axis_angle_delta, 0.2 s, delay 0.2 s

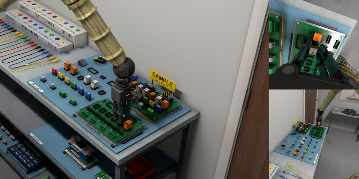R 657 -620 75, 0 -1 -100, -100 6 0, 27. Base. Camera -364 -1565 1147, 63 54 -56, 68 -73 6

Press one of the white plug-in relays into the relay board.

position: -0.1 -0.3 -0.5; rotation: 0.78 0.62 0.08 0.6; gripper: 0.0
base: 0.0 0.0 0.0
